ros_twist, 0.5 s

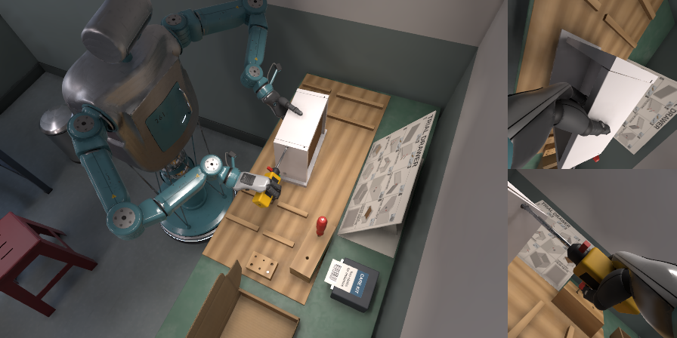R 609 -119 191, 53 8 -84, 84 5 54, 0, tips 20 42 120, 22 50 114, 5 38 100. L 560 176 224, 92 -36 13, -14 -2 99, 9, tips 23 -26 128, 22 -51 121, 4 -50 117. Base. Camera 866 -537 1172, -32 42 -85, 89 45 -11

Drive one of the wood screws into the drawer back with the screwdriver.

right_twist: {linear: {x: 0.007, y: -0.008, z: 0.002}, angular: {x: 0.02, y: 0.00, z: 0.00}}
right_gripper: {position: 0.000}
right_thumb: {thumb_x: 0.000, thumb_y: 0.000, thumb_z: 0.000}
right_index: {index_x: 0.000, index_y: 0.000, index_z: 0.000}
right_middle: {middle_x: 0.000, middle_y: 0.000, middle_z: 0.000}
left_twist: {linear: {x: 0.001, y: 0.004, z: 0.000}, angular: {x: 0.00, y: 0.00, z: 0.00}}
left_gripper: {position: 0.000}
left_thumb: {thumb_x: 0.000, thumb_y: 0.000, thumb_z: 0.000}
left_index: {index_x: 0.000, index_y: 0.000, index_z: 0.000}
left_middle: {middle_x: 0.000, middle_y: 0.000, middle_z: 0.000}
cmd_vel: {linear: {x: 0.000, y: 0.000}, angular: {z: 0.000}}
